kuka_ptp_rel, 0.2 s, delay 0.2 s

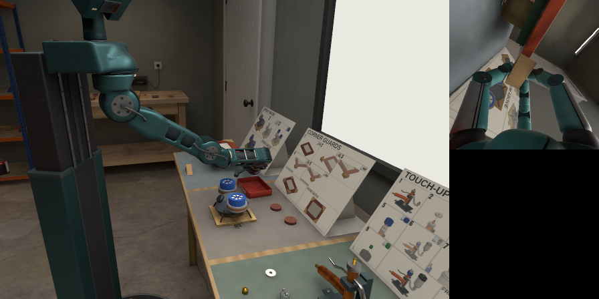R joints -35 50 32 49 -74 -86, 435 525 103, -36 93 -3, 0 3 100, 22, tips 0 -33 158, 11 6 153, -11 6 152. Torso joints 611. Base. Camera 507 -848 609, -12 94 -33, 99 13 0

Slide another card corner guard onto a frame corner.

PTP_REL {A1 -1.60, A2 0.31, A3 -0.58, A4 -0.03, A5 1.36, A6 0.89}
GRIP(7.3)
